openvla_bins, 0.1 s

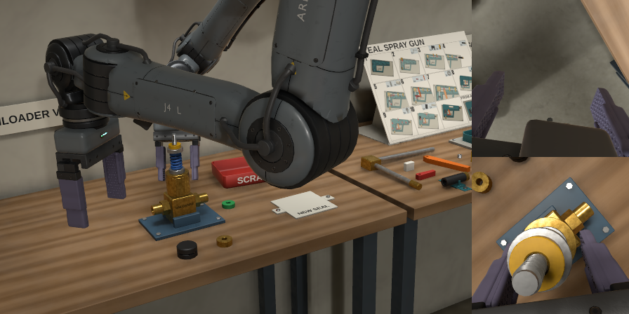R -123 39 1321, 3 100 -5, -100 3 7, 61. L -201 68 901, 5 94 33, 34 -33 88, 94. Base. Camera 1421, -5 -94 -33

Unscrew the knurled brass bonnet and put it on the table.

129 128 128 129 140 132 164 128 128 128 128 128 128 255 128 128 128
